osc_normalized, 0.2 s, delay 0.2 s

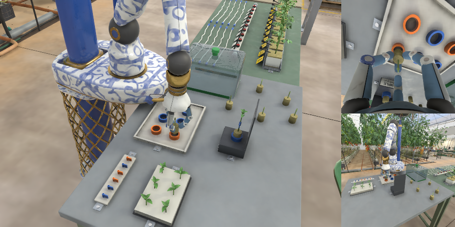R 350 -151 64, -1 0 -100, -1 100 0, 22, tips 0 -19 146, 16 10 146, -16 9 146. Base. Camera 631 -802 719, -32 69 -65, 90 44 3

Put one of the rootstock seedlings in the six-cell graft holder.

[-0.004, -0.002, -0.020, 0.000, 0.000, 0.000, 0.89, 0.000, 0.000, 0.000, 0.000, 0.000, 0.000, 0.004, 0.009, 0.007, 0.000, 0.000, 0.000]
